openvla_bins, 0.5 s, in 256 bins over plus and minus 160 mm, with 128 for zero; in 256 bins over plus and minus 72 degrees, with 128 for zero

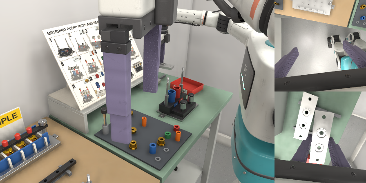R 116 -147 1258, -1 88 48, 45 -42 78, 45. L 1 20 354, 0 88 47, 31 -45 84, 128. Base. Camera 549, 0 -88 -47

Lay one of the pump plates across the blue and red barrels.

150 118 60 128 97 111 71 128 128 128 128 128 128 255 128 128 128
